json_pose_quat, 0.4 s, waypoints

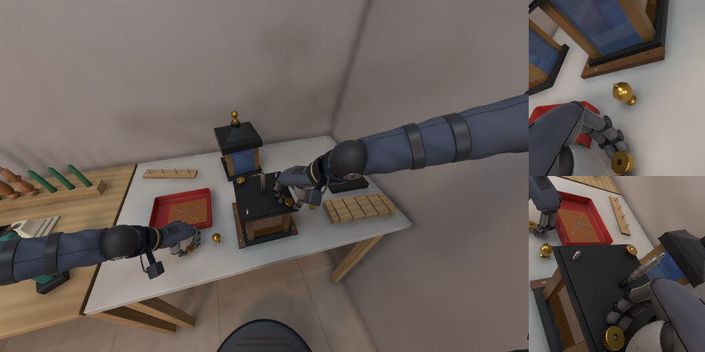R 442 -69 180, 0 -1 -100, 61 79 -1, 31, tips 15 24 124, 24 70 125, 6 70 125, -10 41 66, -21 39 60. L 379 242 15, 0 1 -100, -78 63 1, 20, tips 15 -28 124, 23 -62 125, 6 -63 125, -10 -42 59, -22 -41 54. Base. Head 0 45. Camera 132 0 590, 71 0 -70, 0 -100 0
{"right": {"position": [0.442, -0.069, 0.180], "rotation": [0.000, 0.325, 0.946, -0.006], "gripper": 0.031, "thumb": [0.015, 0.024, 0.124], "index": [0.024, 0.070, 0.125], "middle": [0.006, 0.070, 0.125], "ring": [-0.010, 0.041, 0.066], "little": [-0.021, 0.039, 0.060]}, "left": {"position": [0.379, 0.242, 0.015], "rotation": [0.000, 0.429, -0.903, -0.004], "gripper": 0.020, "thumb": [0.015, -0.028, 0.124], "index": [0.023, -0.062, 0.125], "middle": [0.006, -0.063, 0.125], "ring": [-0.010, -0.042, 0.059], "little": [-0.022, -0.041, 0.054]}, "base": [0.000, 0.000, 0.000], "head": [0.001, 0.782]}

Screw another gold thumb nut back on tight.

{"right": {"position": [0.444, -0.069, 0.181], "rotation": [-0.001, 0.118, 0.993, -0.003], "thumb": [0.015, 0.024, 0.125], "index": [0.024, 0.069, 0.125], "middle": [0.006, 0.069, 0.125], "ring": [-0.010, 0.040, 0.065]}, "left": {"position": [0.379, 0.243, 0.015], "gripper": 0.004, "thumb": [0.016, -0.034, 0.123], "index": [0.023, -0.058, 0.124], "middle": [0.006, -0.062, 0.125], "little": [-0.021, -0.041, 0.054]}, "head": [0.002, 0.783]}
